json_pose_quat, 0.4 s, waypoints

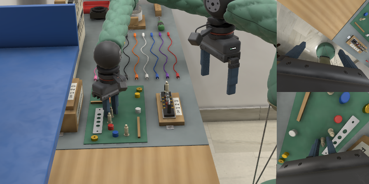R 792 -144 18, 0 0 -100, 93 37 0, 24. L 631 225 265, 0 0 -100, 0 -100 0, 110. Camera 1232 1108 790, -35 -81 -47, -91 41 -2
{"right": {"position": [0.792, -0.144, 0.018], "rotation": [0.000, 0.560, 0.829, -0.003], "gripper": 0.024}, "left": {"position": [0.631, 0.225, 0.265], "rotation": [0.001, -1.000, -0.001, 0.001], "gripper": 0.110}}

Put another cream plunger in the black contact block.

{"right": {"position": [0.792, -0.144, 0.016], "rotation": [0.000, 0.560, 0.829, 0.001], "gripper": 0.008}, "left": {"position": [0.630, 0.225, 0.265]}}
